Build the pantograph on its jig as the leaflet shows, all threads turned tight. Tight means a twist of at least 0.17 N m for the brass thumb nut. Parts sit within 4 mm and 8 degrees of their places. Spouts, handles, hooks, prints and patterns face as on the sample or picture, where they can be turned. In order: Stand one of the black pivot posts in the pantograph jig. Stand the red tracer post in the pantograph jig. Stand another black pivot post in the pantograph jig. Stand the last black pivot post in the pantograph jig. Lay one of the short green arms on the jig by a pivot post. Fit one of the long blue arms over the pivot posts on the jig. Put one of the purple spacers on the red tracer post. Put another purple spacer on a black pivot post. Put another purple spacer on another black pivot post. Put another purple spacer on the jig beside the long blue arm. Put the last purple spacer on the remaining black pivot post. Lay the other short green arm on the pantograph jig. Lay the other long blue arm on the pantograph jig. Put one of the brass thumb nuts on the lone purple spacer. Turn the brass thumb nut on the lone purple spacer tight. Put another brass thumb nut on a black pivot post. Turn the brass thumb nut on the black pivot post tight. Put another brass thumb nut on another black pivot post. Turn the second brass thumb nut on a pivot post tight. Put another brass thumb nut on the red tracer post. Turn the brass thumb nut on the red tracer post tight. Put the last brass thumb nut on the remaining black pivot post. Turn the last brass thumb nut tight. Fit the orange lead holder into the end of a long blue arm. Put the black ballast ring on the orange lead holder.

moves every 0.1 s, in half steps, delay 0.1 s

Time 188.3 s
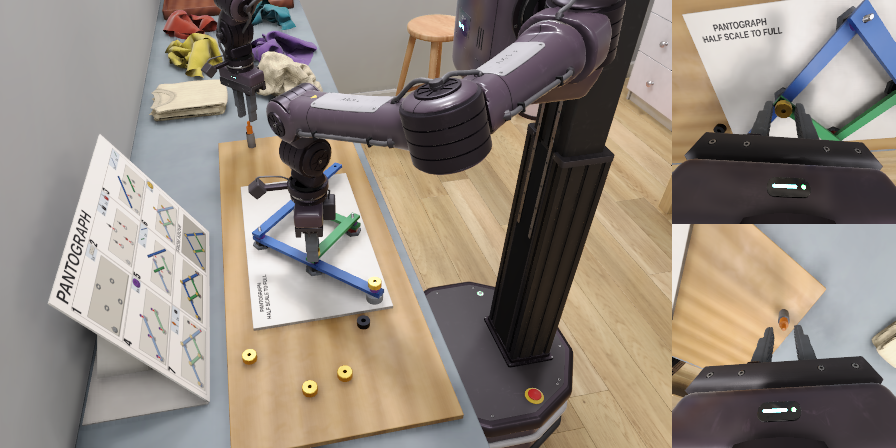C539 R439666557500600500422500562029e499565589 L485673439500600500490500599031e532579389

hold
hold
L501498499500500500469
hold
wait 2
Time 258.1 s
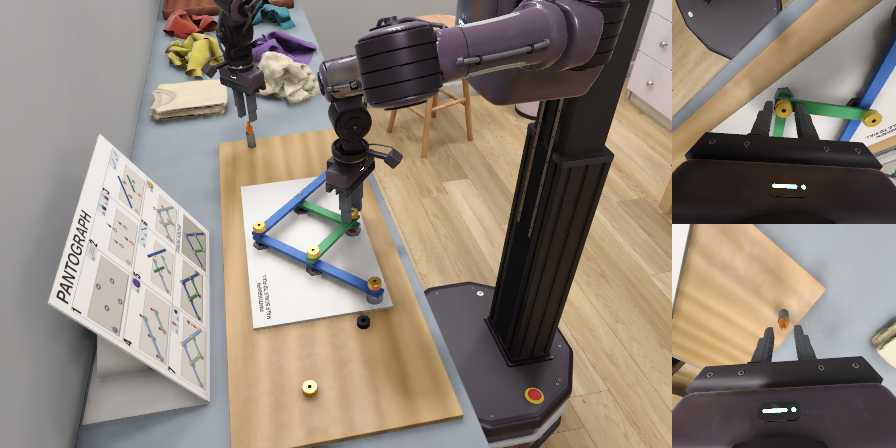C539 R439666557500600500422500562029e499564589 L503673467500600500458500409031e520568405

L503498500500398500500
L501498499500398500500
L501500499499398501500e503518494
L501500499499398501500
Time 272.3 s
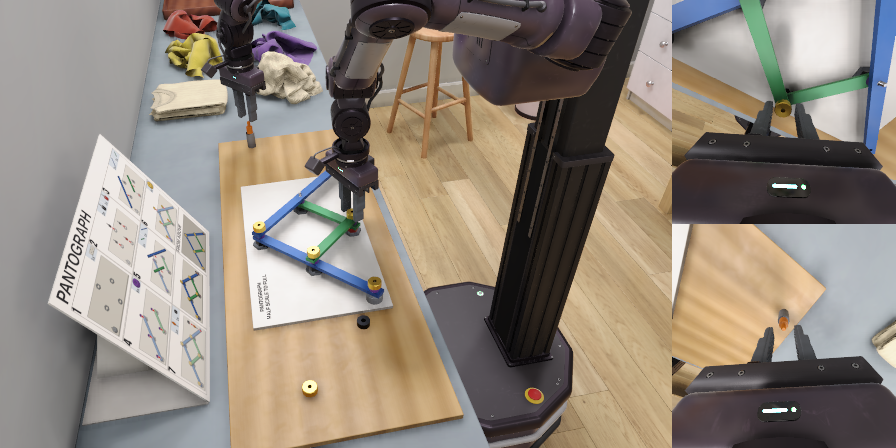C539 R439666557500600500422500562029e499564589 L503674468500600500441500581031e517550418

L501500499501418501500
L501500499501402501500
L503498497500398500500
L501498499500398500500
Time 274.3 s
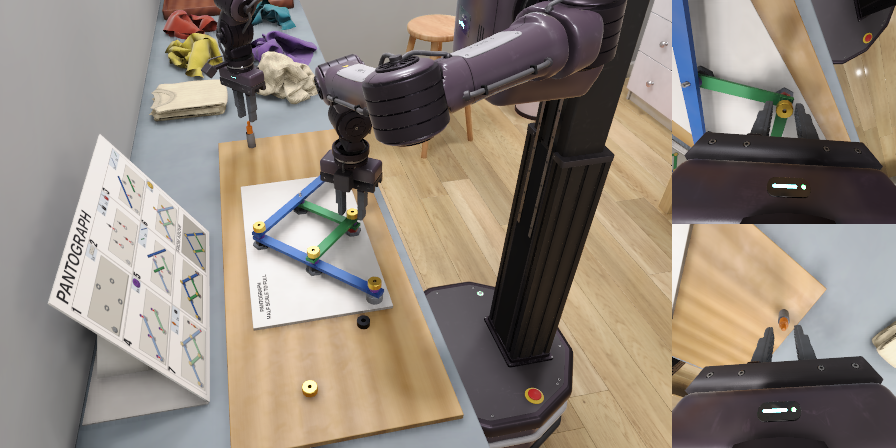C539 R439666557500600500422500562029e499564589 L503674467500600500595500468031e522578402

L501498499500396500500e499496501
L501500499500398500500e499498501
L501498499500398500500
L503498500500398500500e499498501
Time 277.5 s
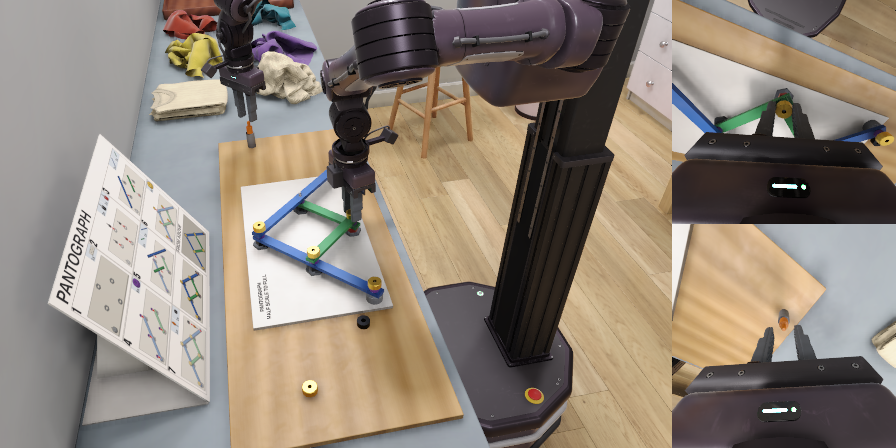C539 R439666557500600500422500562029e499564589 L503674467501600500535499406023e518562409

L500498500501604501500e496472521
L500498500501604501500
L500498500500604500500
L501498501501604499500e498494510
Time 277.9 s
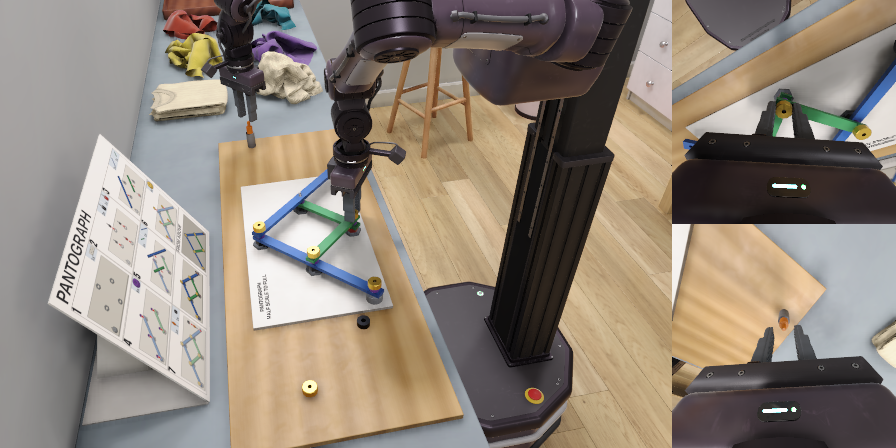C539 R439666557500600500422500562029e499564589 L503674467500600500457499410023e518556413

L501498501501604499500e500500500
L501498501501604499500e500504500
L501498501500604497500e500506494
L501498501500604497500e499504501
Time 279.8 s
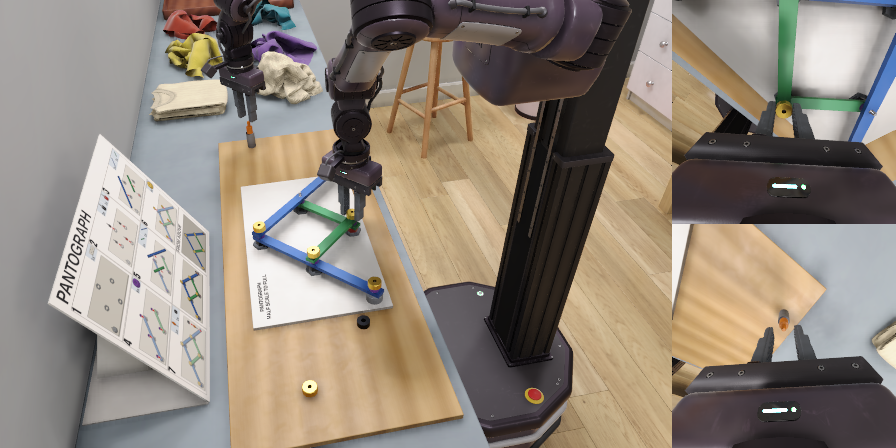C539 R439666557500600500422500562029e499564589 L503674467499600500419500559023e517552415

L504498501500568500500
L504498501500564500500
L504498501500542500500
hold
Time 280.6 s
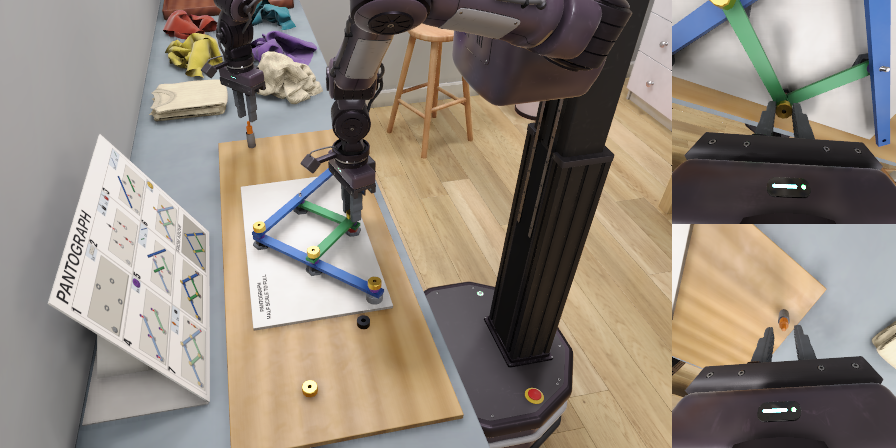C539 R439666557500600500422500562029e499564589 L503674467500600500455500589023e517549419

hold
hold
hold
hold
L503500497500494500500
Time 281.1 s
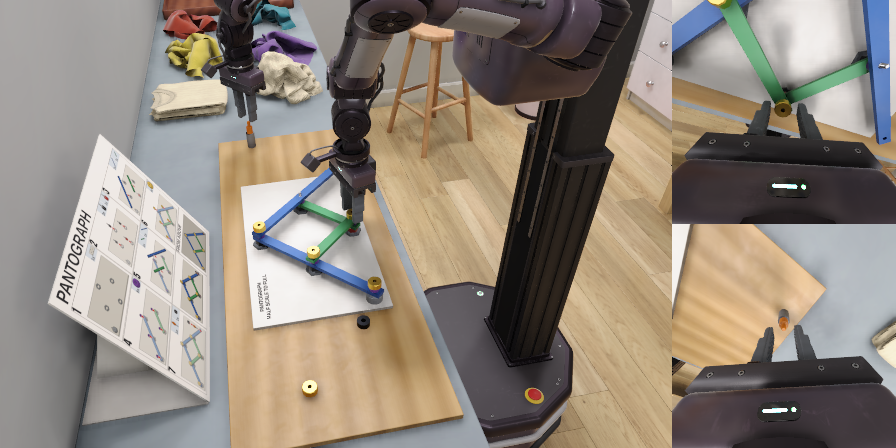C539 R439666557500600500422500562029e499564589 L503674468500600500457500590037e517549419

L501500496500460500500
L501498499500422500500
L501498499500406500500
L501500499500404500500
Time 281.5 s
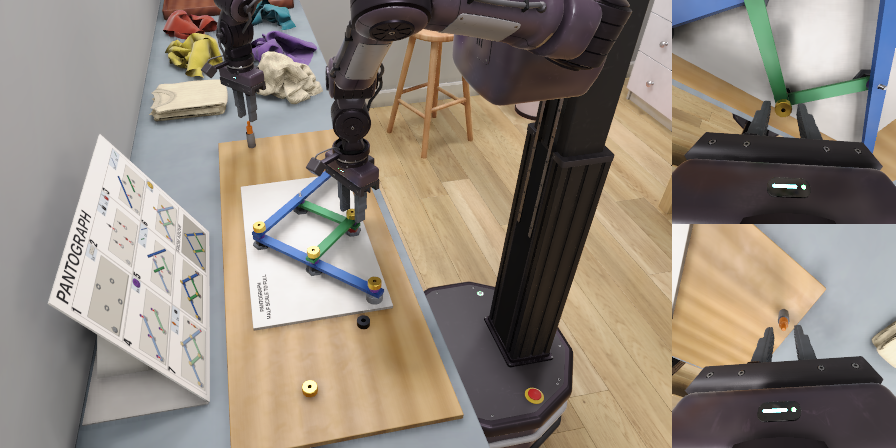C539 R439666557500600500422500562029e499564589 L503674468500600500425500566037e517553415

L503500500501404501500
L503498500501404501500e503526480
L503498497500404500500
L503500497500404500500
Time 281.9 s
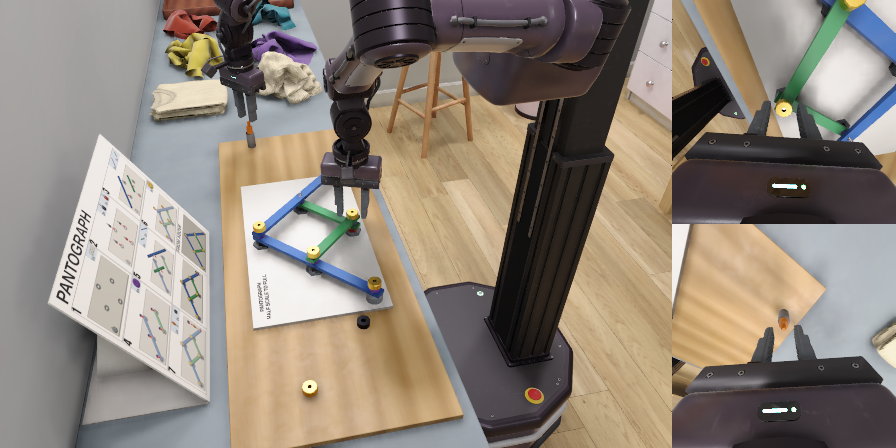C539 R439666557500600500422500562029e499564589 L503674468500600500400500508037e518557411

L501500499500404500500
L501500499500404500500
L503498500500404500500e503522489
L503496497500410500500
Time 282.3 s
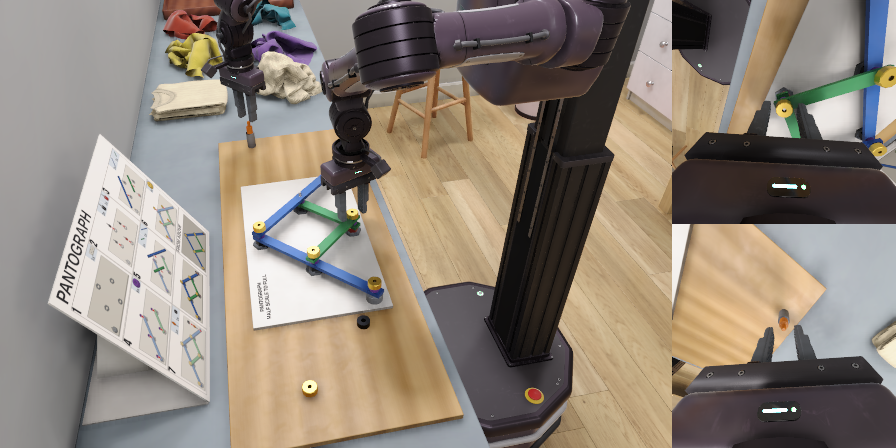C539 R439666557500600500422500562029e499564589 L503674468500600500427500432037e519565407

L501480496499444501500
L500464489499480501500
L496462465500486500500
L492466441500476500500
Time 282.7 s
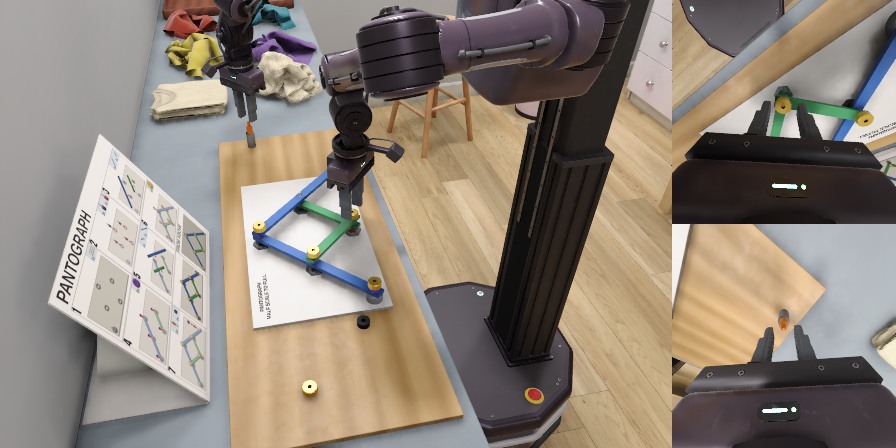C539 R439666557500600500422500562029e499564589 L503670467500600500455500411037e520564405

L490478426500470500500
L488490419500468500500
L488498419500466500500e543496450
L487498421500464500500e542496457
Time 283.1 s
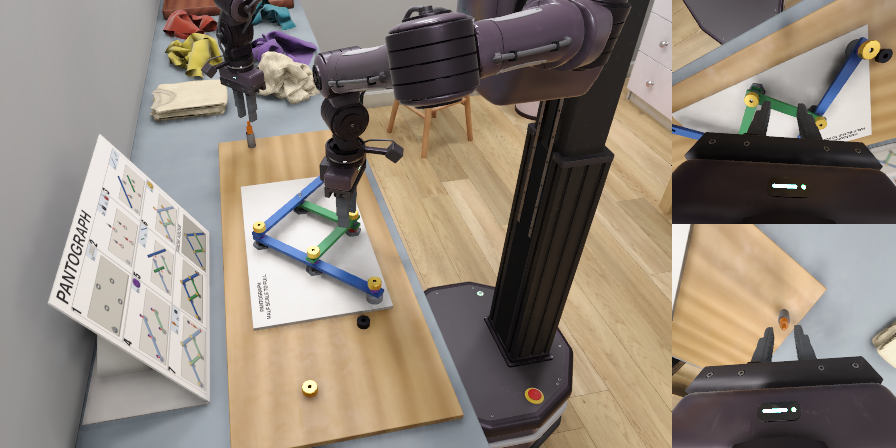C539 R439666557500600500422500562029e499564589 L500665451500600500475500403037e529561392

L487498421500466500500e541500459
L488498422500466500500e540502464
L488500422500466500500
L487500421500466500500
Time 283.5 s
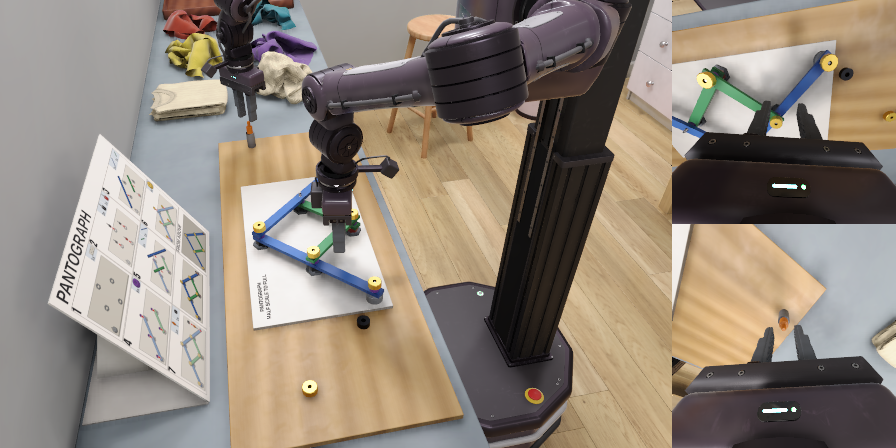C539 R439666557500600500422500562029e499564589 L497665434500600500502500400037e539561383

L487500421500466500500
L488498422499466501500
L488498422499466501500
L488498422500466500500
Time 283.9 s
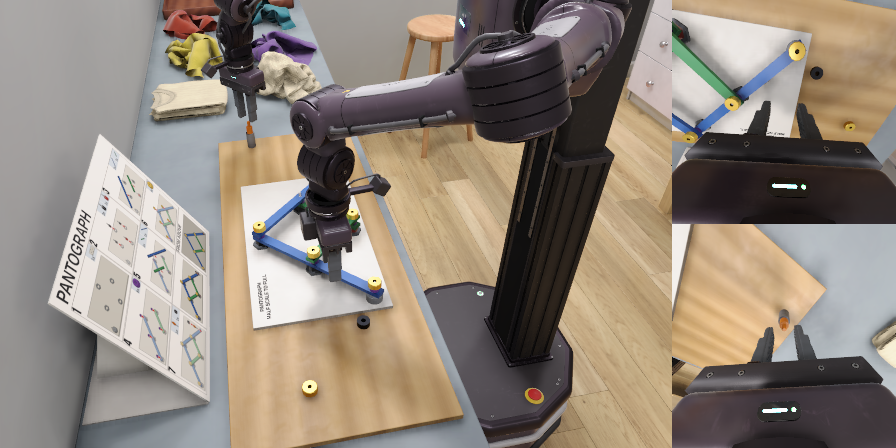C539 R439666557500600500422500562029e499564589 L494665416500600500528500404037e548562377

L488498422500466500500
L487498423499466499500e511498494
L487500423499466499500e506498497
L487500423499464501500e506502497
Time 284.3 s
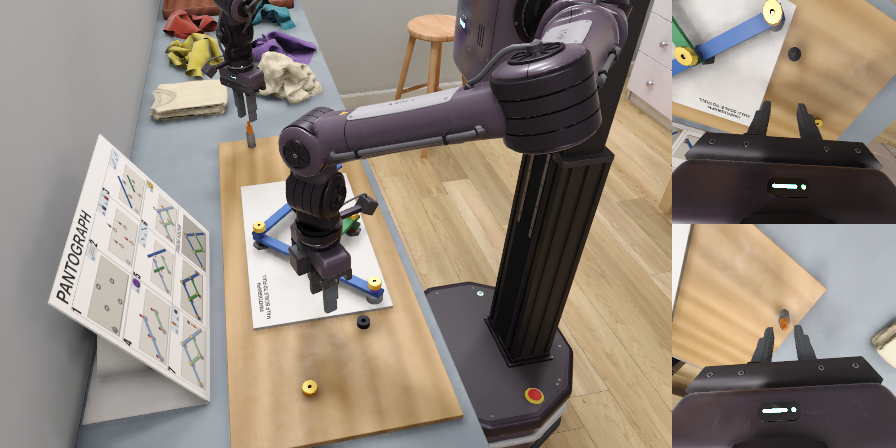C539 R439666557500600500422500562029e499564589 L491665399500600501552500415037e553563374

L488504422499464501500
L490510424500466500500
L489526432500470500500
L491540445499476501500
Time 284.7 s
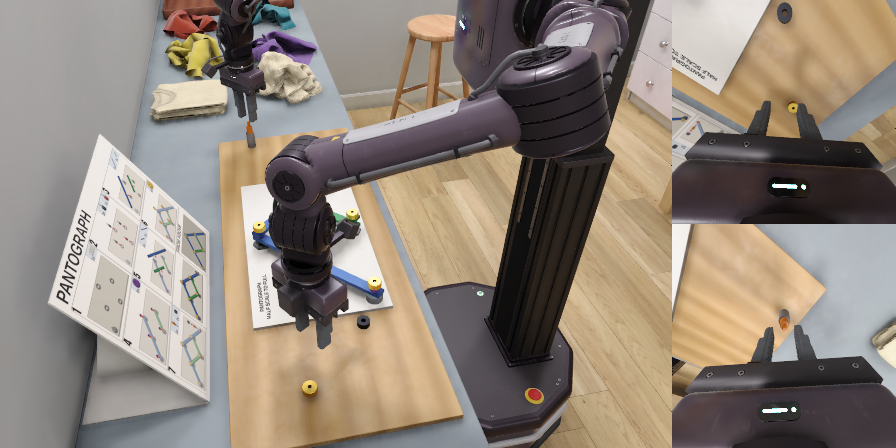C539 R439666557500600500422500562029e499564589 L488666382500600501573500432037e555564373

L495542466499486501500
L499534487
L501518499
L503504500
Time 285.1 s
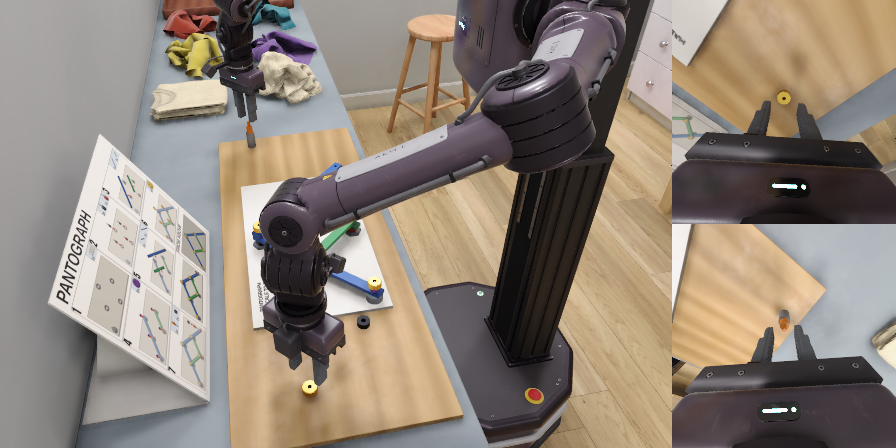C539 R439666557500600500422500562029e499564589 L486675373500600500581500441037e552569374

hold
hold
L501510499
L501522499
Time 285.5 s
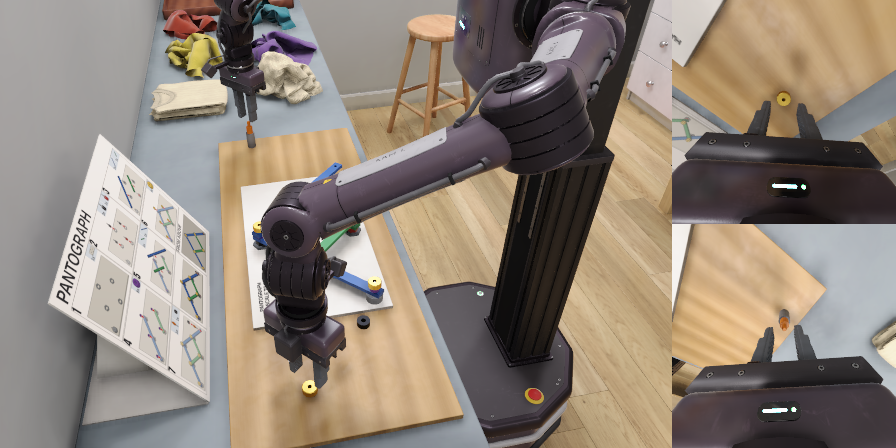C539 R439666557500600500422500562029e499564589 L486676373499600500581500441037e552569374

L501532499
L501536499
L500530500
L501520501499500499500
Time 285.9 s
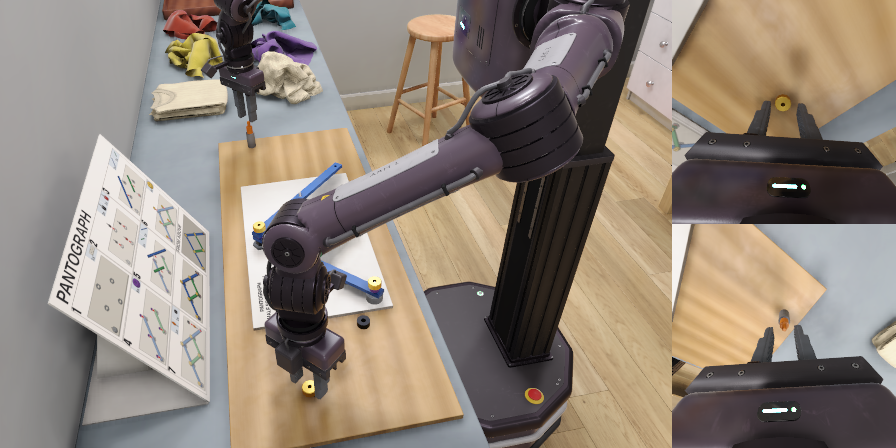C539 R439666557500600500422500562029e499564589 L486684372500600500581500441037e549573376

L501508501
L503502503500500500500
hold
L503498500500500500463
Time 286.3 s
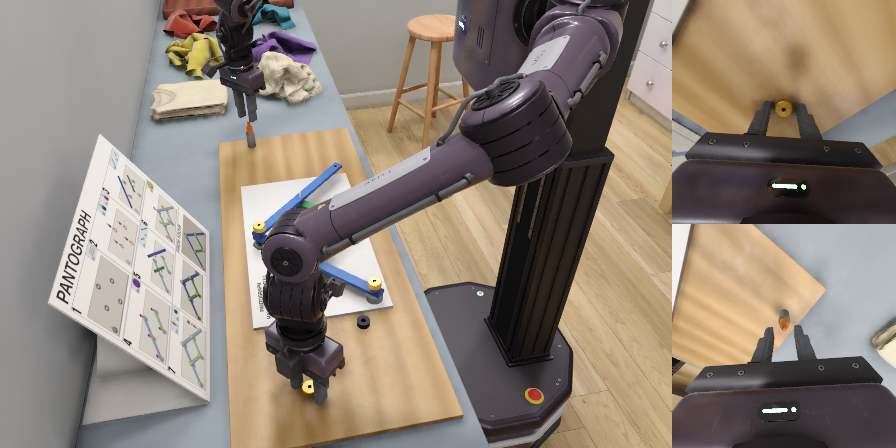C539 R439666557500600500422500562029e499564589 L485686372500600500581500441037e548574376

hold
hold
hold
hold
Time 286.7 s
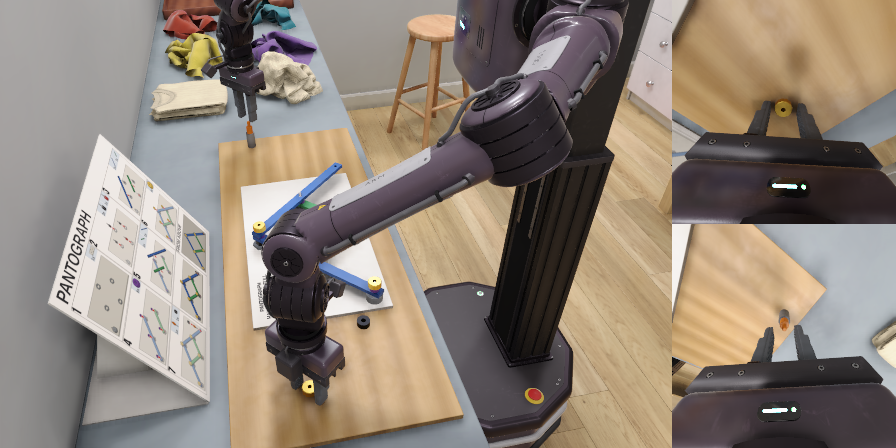C539 R439666557500600500422500562029e499564589 L486686372500600500581500441037e548574376

hold
hold
hold
L503476503
L503452506
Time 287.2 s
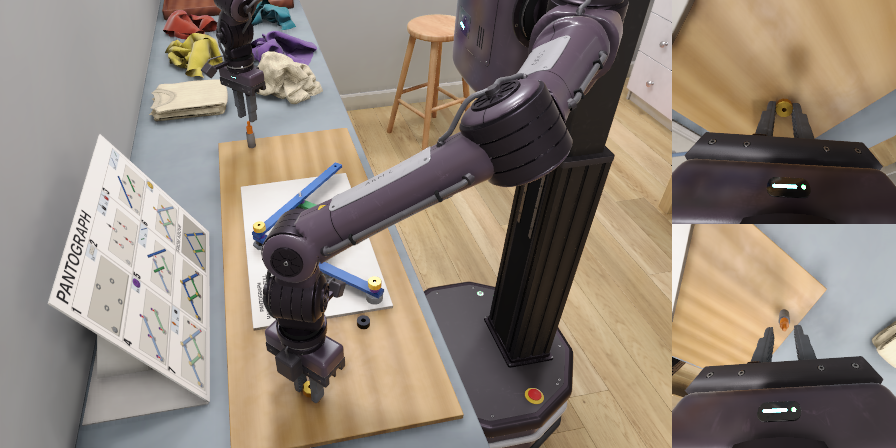C539 R439666557500600500422500562029e499564589 L486685372501600500581499441023e549573376

L500428517501496501500
L500416534500490500500e507464499
L497428557500480500500e496470504
L496452574500468500500
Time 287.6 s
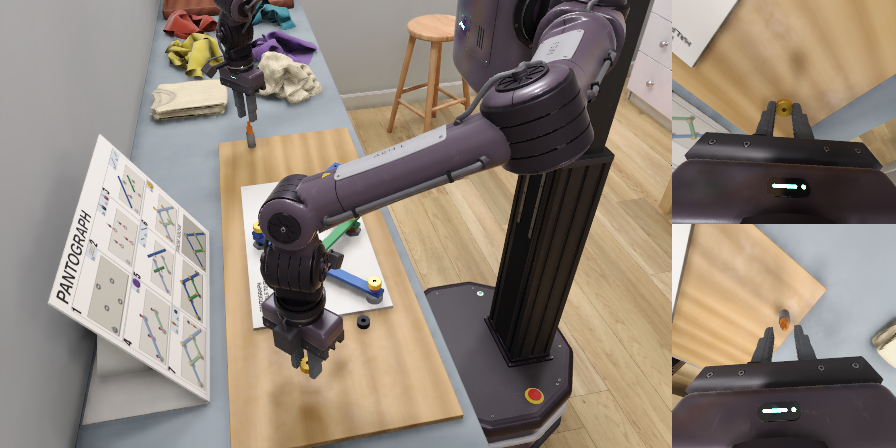C539 R439666557500600500422500562029e499564589 L485672376500600500583500444023e552568374

L495476583500464500500
L493490588501464499500
L493498590501464499500
L495498592500464500500
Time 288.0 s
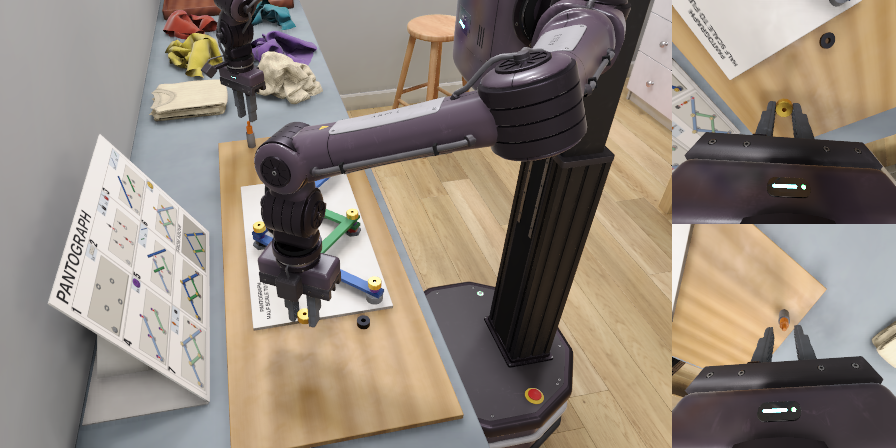C539 R439666557500600500422500562029e499564589 L484665394500600500594500467023e550566375

L495498589500462500500e457504528
L495498589500462500500
L495500589500464500500
L495500589500464500500
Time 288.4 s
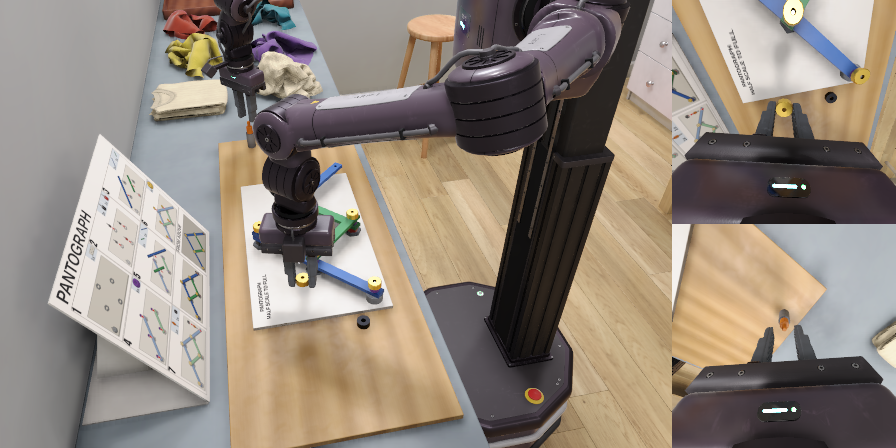C539 R439666557500600500422500562029e499564589 L482665414500600500600500495023e542567380

L495498589501462501500e456508541
L495498589501462501500e451496548
L493498588500464500500e448492553
L493498590500464500500e450502557
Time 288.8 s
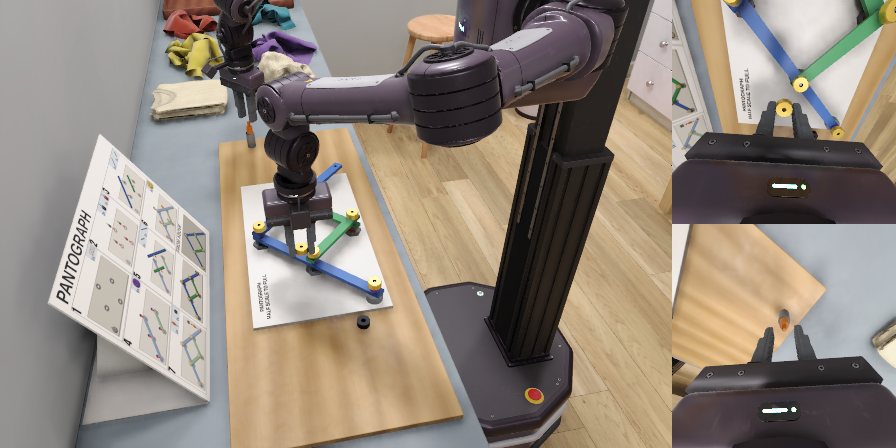C539 R439666557500600500422500562029e499564589 L480665433500600500597500523023e532569388

L496500588500462500500e454500559
L495498586501462501500e458496560
L493496588501464501500e461506563
L496500588501464499500e461498572
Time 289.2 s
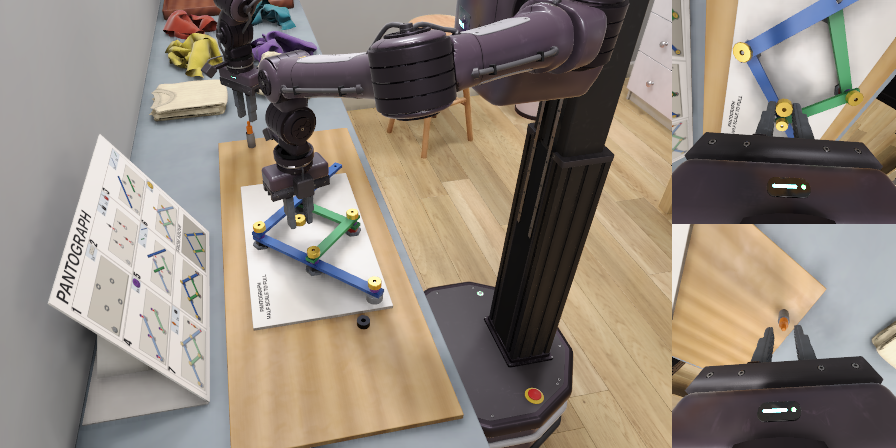C539 R439666557500600500422500562029e499564589 L478665453500600500587500549023e522567401

L495500586500464500500e464498572
Re496502493 L492498586501464501500e471508573
L498506586500462500500e474506579
L496510579500464500500e478506578
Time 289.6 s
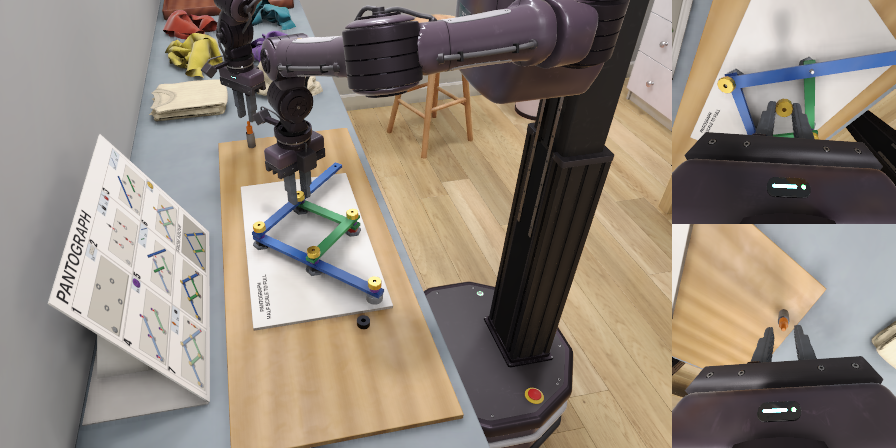C539 R439666557500600500422500562029e499564589 L477665473500600500570500571023e515568416

L497518557501478501500
L498524530501490501500
L503518509
hold
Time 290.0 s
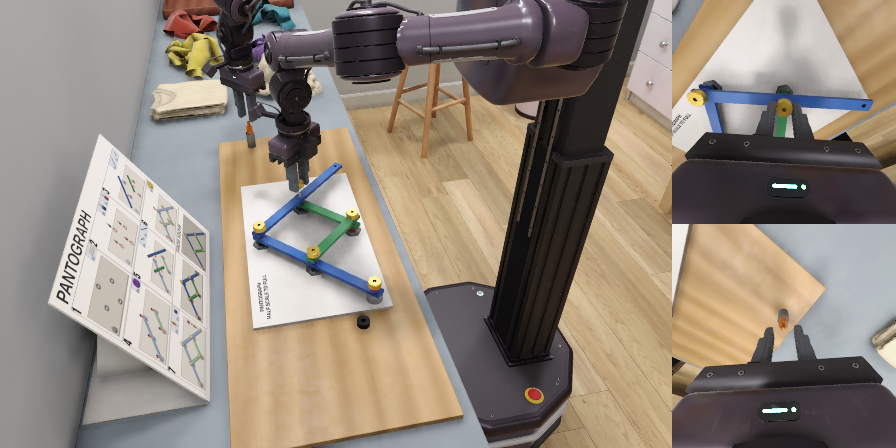C539 R439666558500600500422500562029e499564589 L475670487500600500556500583023e511571429

L503498497
L501498499500500500500
hold
hold
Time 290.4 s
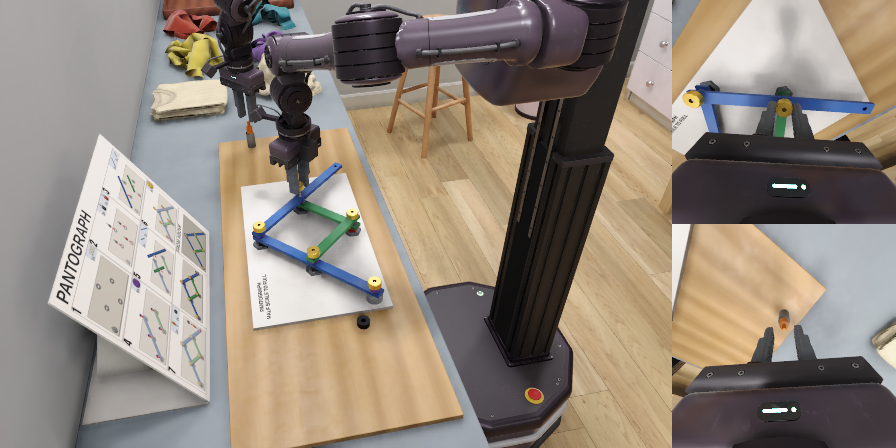C539 R439666557500600500422500562029e499564589 L475670487500600500556500583023e511571429

hold
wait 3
L504498499
L506500497
L506504494
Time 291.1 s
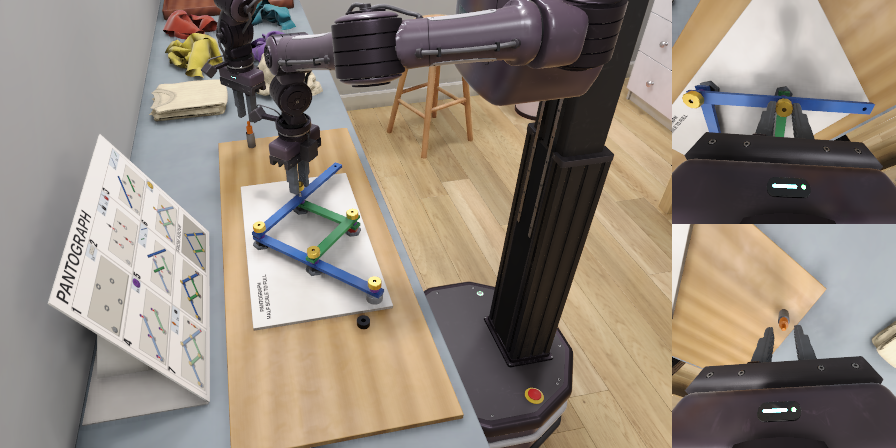C539 R439666557500600500422500562029e499564589 L476670487500600500556500583023e511571429

L506508494
L504508496
L503510497
L501510499
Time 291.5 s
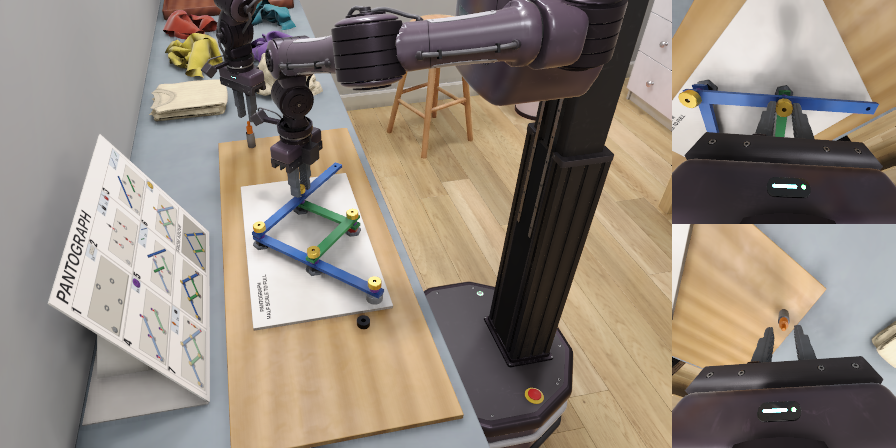C539 R439666557500600500422500562029e499564589 L476672486500600500556500583023e511572428

L503508500
L501498499
hold
hold
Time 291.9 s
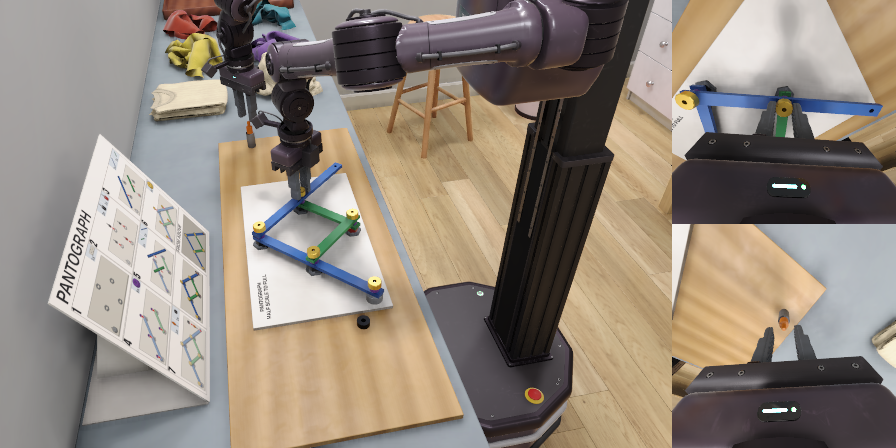C539 R439666557500600500422500562029e499564589 L476673486500600500556500583023e511573429

hold
hold
hold
L503498500500506500500
L501498499500542500500
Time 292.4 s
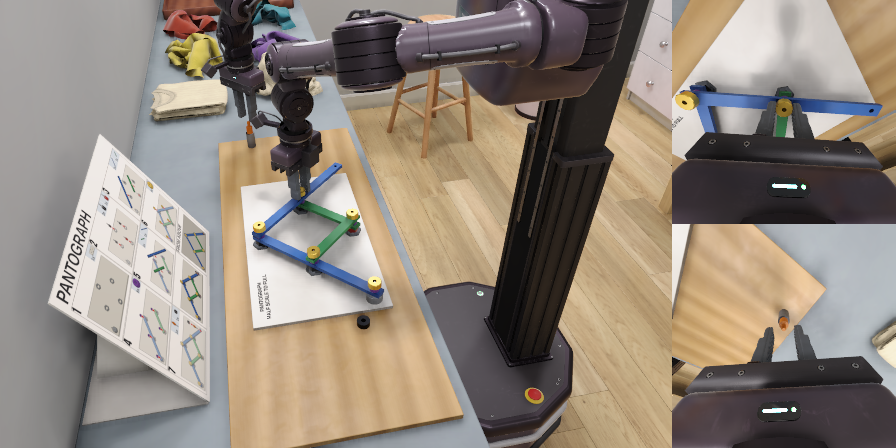C539 R439666557500600500422500562029e499564589 L476673486500600500556500583023e511573429

L501498499500582500500
L501498499501598501500e498470516
L500498500501602501500
L500498500500602500500
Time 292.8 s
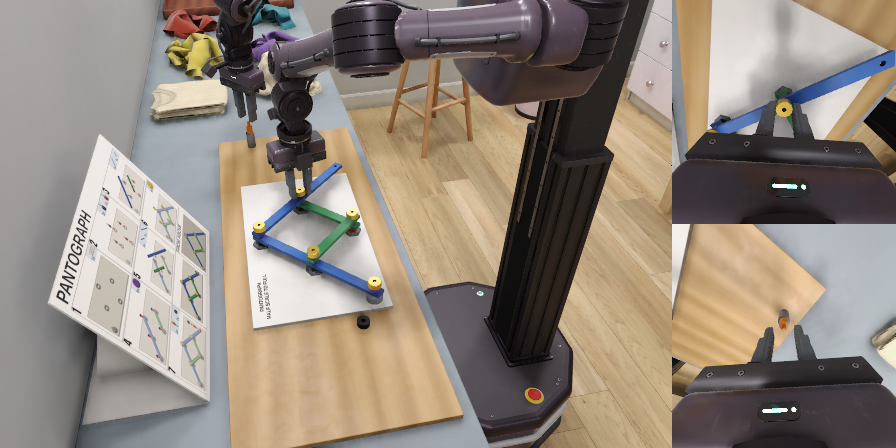C539 R439666557500600500422500562029e499564589 L476674486500600500593500536023e511569430

L500498500500602500500
L500498500501602501500e501468524
L500498500501600501500
L500498500500602500500e500488517
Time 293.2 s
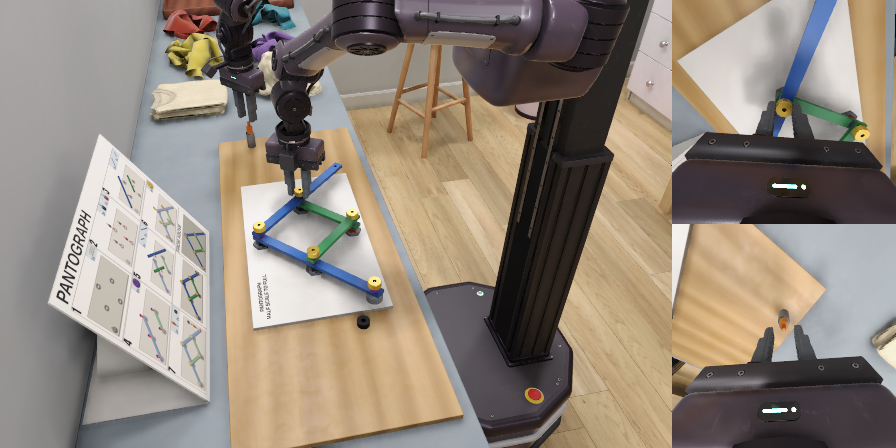C539 R439666557500600500422500562029e499564589 L475674486500600500591500460023e511562434

L501498501500602500500e498502510
L501498501501600501500e499504507
L501498501501602501500e500500503
L501498501500602500500e499508504
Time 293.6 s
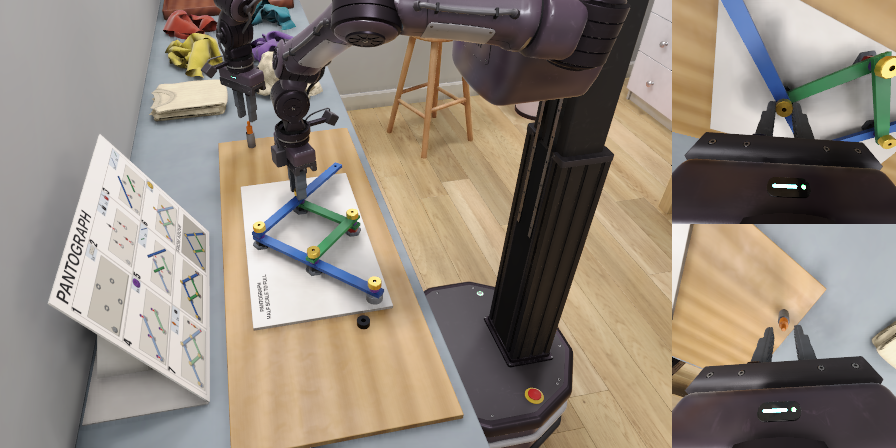C539 R439666557500600500422500562029e499564589 L475674486500600500537500407023e511560437

L501498501500602500500e499510501
L504498501501602499500e500500503
L504498501503602500500e500500506
L504498501501602501500e499506504
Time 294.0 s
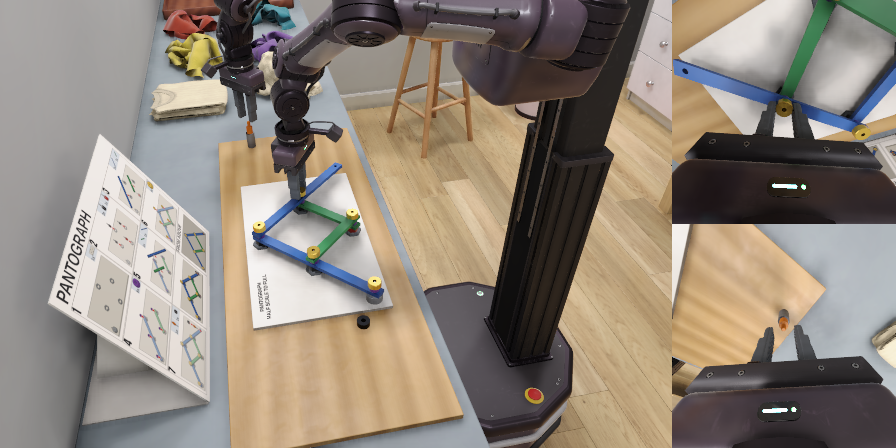C539 R439666557500600500422500562029e499564589 L475674487500600500460500408023e511560437

L504498501500602500500e499508501
L504498501500602500500e500502503
L506498500501602499500e500500503
L504498499501602499500e499506501
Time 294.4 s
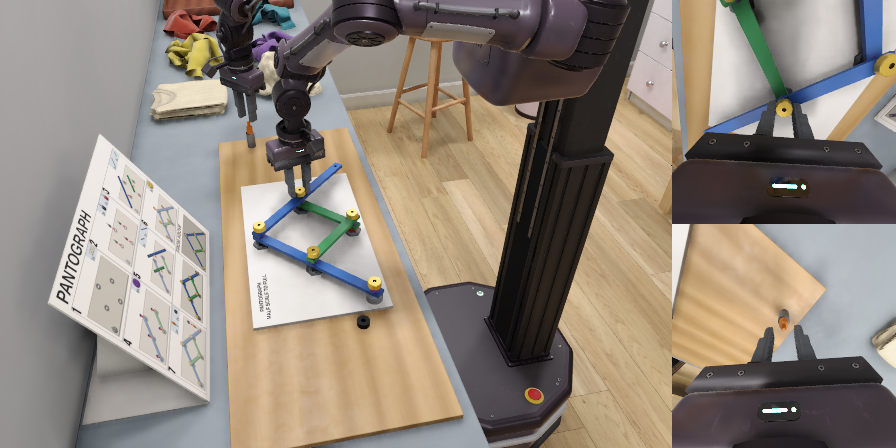C539 R439666557500600500422500562029e499564589 L475674487500600499407500463023e511560437

L504498499500602500500e500502500
L504498499501602501500e500500503
L504498499500602500500e500500503
L504498499500602500500
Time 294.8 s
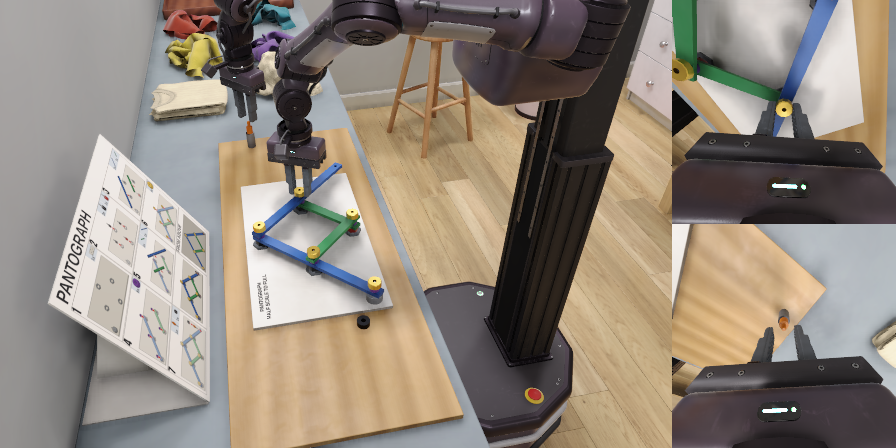C539 R439666557500600500422500562029e499564589 L476674487500600500408500539023e511559437

L504498499500594500500
L503498497500558500500
L501498499501520499500
hold
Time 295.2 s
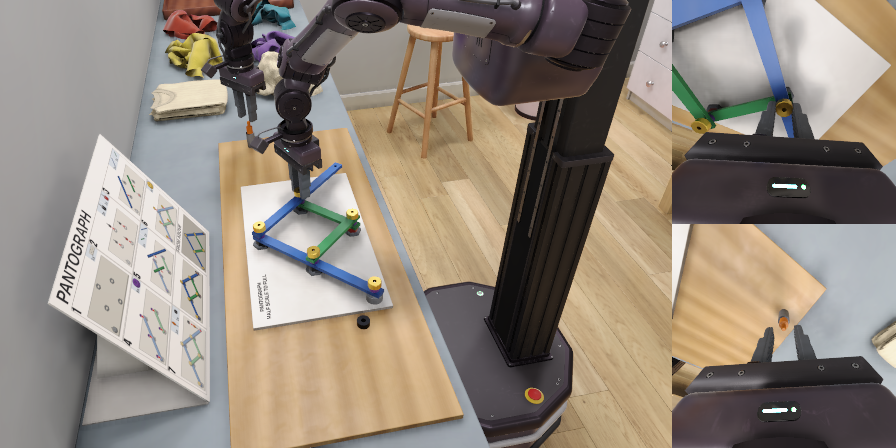C539 R439666557500600500422500562029e499564589 L476674487500600499442501581023e512556440

L501498499501500501500
hold
hold
L501498499500500500510
L503498500500500500508
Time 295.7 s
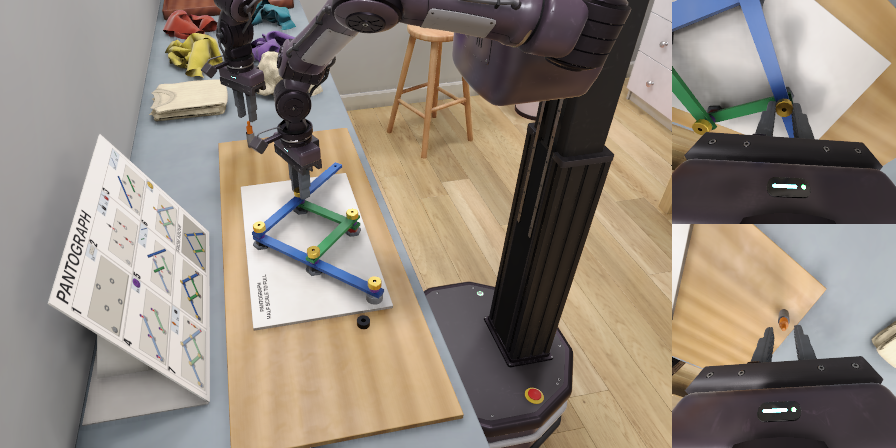C539 R439666557500600500422500562029e499564589 L476674487500600500442500582023e512556440

hold
hold
L503500497500492500500
L503500497500456500500
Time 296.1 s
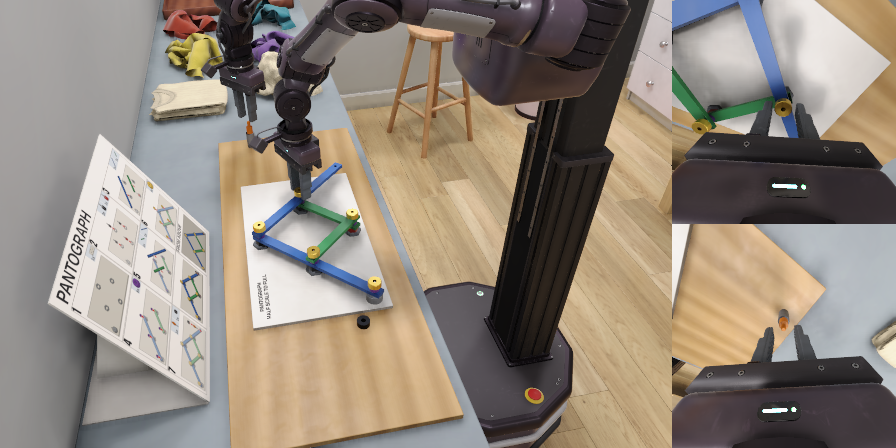C539 R439666557500600500422500562029e499564589 L476674487500600500442500582032e512556440

L503498497501418501500
L501498499501400501500
L501498499500398500500
L503498497500398500500
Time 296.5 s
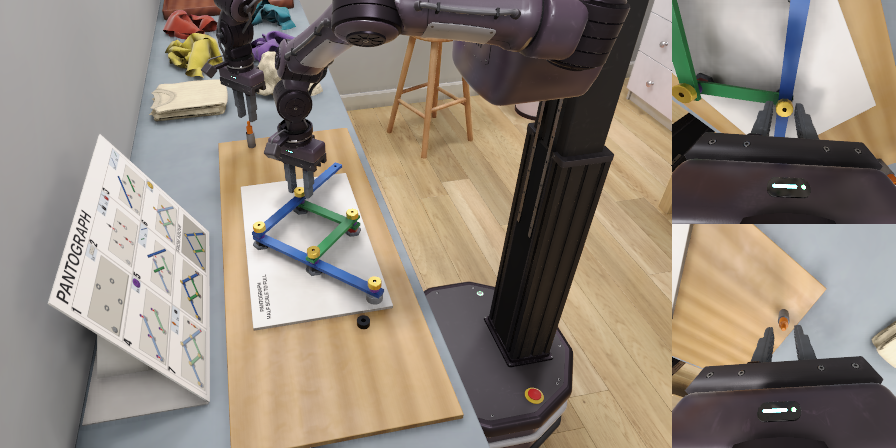C539 R439666557500600500422500562029e499564589 L476674487500600501409500542031e511561436

L503500497500398500500
L503500497500398500500
L501498499500398500500
L501498499500398500500
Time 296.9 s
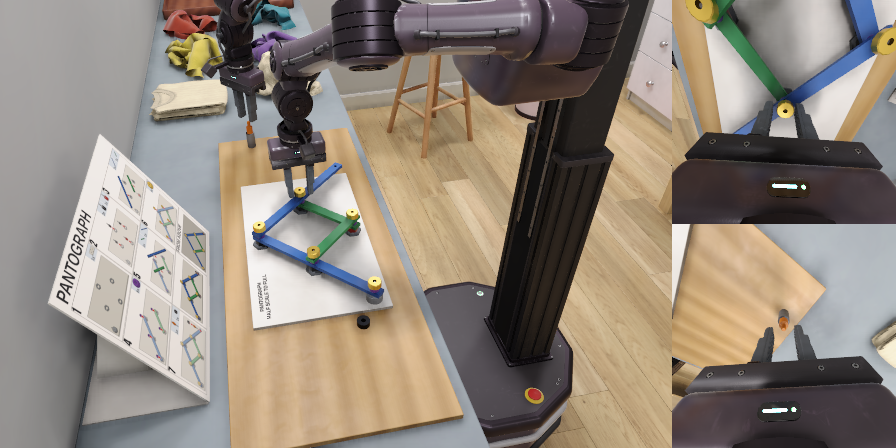C539 R439666557500600500422500562029e499564589 L476674487500600500406500465031e511568431

L503498497500398500500
L503498497500398500500
L503498500500398500500e500520503
L503498500500398500500e499506507
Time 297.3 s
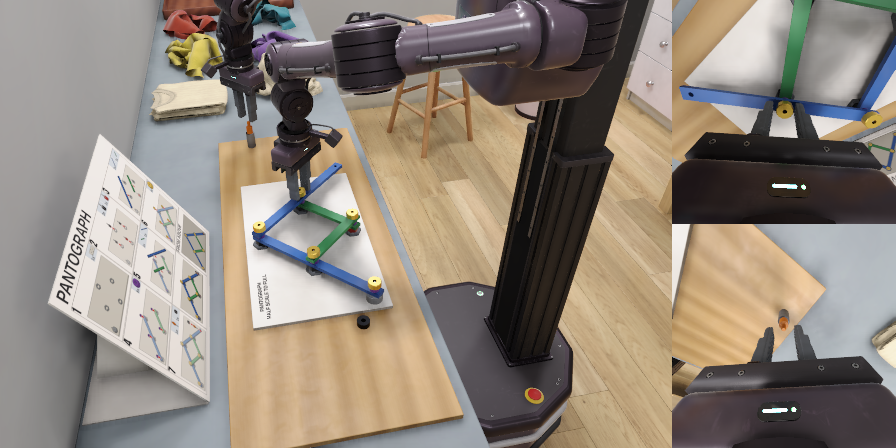C539 R439666557500600500422500562029e499564589 L476673487500600500458500409031e512575428

L501498499500398500500e497500508
L503500497500398500500e499506504
L501498499500398500500e500508503
L503498497500398500500e500506503
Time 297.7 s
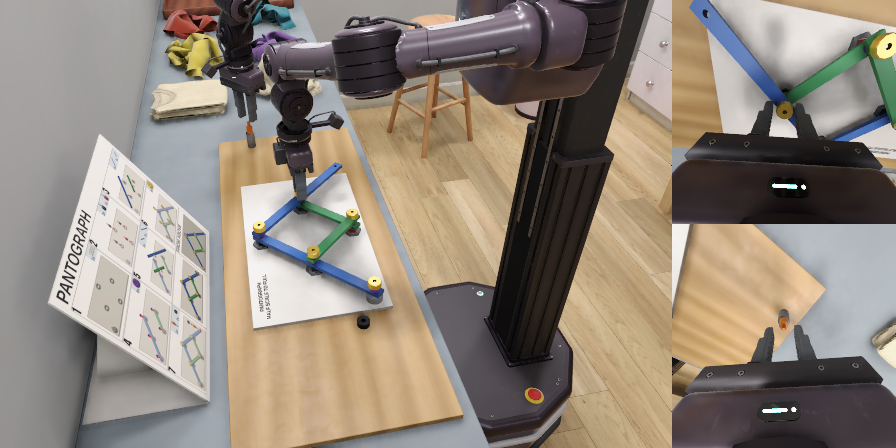C539 R439666557500600500422500562029e499564589 L476674487500600500535500406031e512576428

L503498497500398500500e497496508
L503498497500398500500e497498508
L503498500500398500500e497502508
L501498499500398500500e497500508
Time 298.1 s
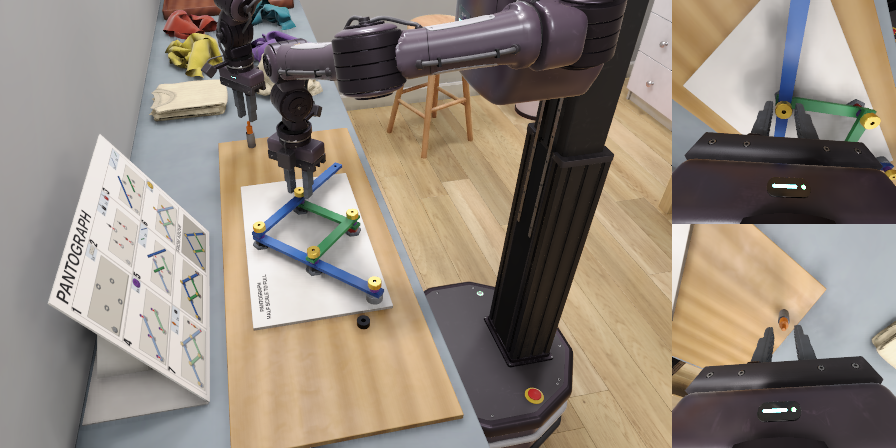C539 R439666557500600500422500562029e499564589 L476673486500600500591500458031e512576428

L501498499500398500500e500506503
L501498499500398500500e499500507
L504498499500398500500e499500507
L501496499500396500500e499502507
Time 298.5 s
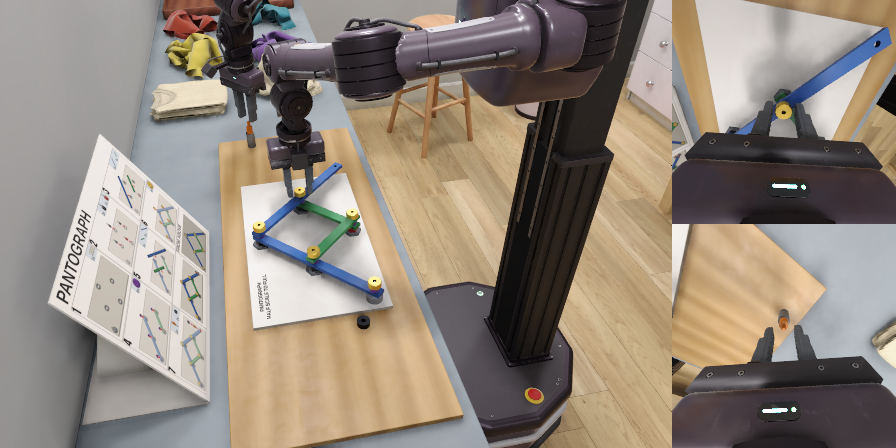C539 R439666557500600500422500562029e499564589 L475674487500600500594500534031e512576429

L503500497500396500500e500504503
L503500497500398500500e499506504
L504498499500406500500
L501496499500442500500
